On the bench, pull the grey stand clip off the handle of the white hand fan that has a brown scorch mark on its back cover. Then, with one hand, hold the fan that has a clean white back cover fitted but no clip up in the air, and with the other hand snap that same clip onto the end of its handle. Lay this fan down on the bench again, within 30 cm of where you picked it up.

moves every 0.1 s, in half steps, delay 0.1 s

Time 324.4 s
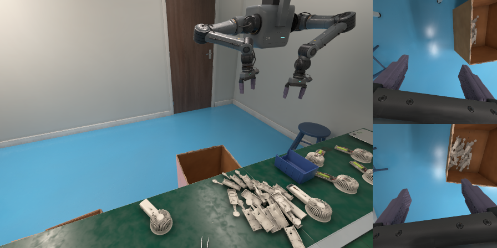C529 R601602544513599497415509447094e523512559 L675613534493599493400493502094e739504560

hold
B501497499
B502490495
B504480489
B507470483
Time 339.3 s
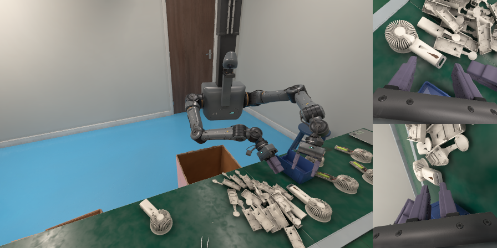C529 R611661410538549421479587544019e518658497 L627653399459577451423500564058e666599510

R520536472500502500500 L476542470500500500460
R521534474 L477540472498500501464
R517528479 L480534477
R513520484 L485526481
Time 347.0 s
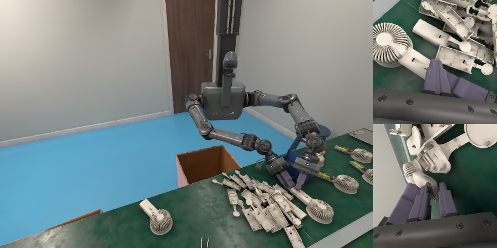C529 R619671397537549421479587544019e531651498 L621665389458577451425500566000e655609502

L500506500
R501502497 L500506500
L500506500
hold
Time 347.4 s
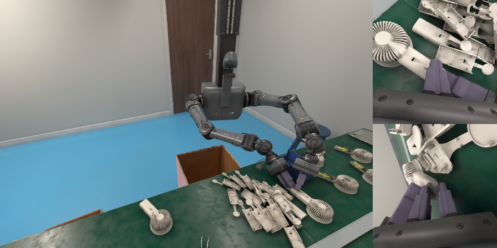C529 R619671397537548421479587544019e531651498 L620666389458576451425500566000e655609502

hold
hold
hold
R501494497 L501510502
R502486496 L499516503
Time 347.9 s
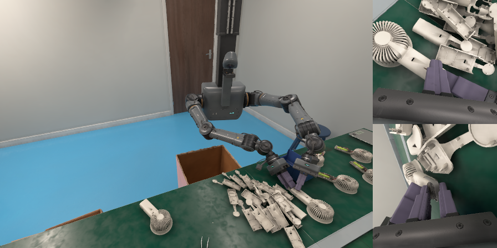C529 R619671396537549421479587544020e531651498 L621666389458576451425500566000e656609502

R501480494500500500500 L499524503
R503474493 L499532503
R506470494 L499538506
R507468496 L500544507
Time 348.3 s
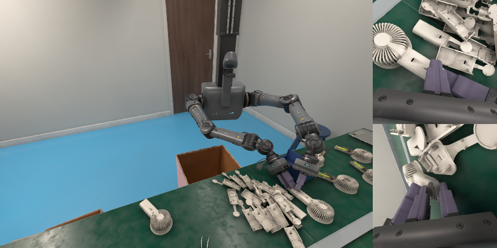C529 R619671396536551422478586546022e533649498 L620666389457575449425501566000e657609503

R507468496 L500546507
R507468496
hold
hold
R507466496
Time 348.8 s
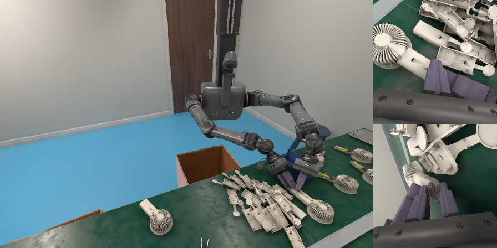C529 R619671396536552422477586547022e533648498 L620666389457574449425501566000e658610503

R507464496
hold
hold
R508462494 L499550510
L499552510
